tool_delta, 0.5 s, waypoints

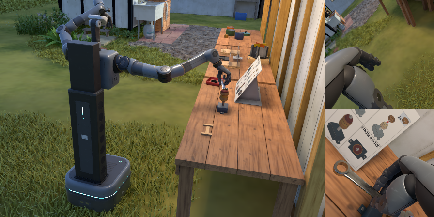R 448 709 2055, -4 100 -9, 100 3 -1, 11, tips 17 30 124, 24 58 124, 6 57 124, -14 43 56. L -447 466 2687, 0 100 0, -31 0 -95, 96, tips 17 13 122, 29 -106 123, 6 -107 125, -18 -107 121. Base. Camera 1719, 2 41 91, 100 -4 0

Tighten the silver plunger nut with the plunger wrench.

R498524501502501521489t505539481i498481491m500488494r500499500 L501500500500499501500 B500500500
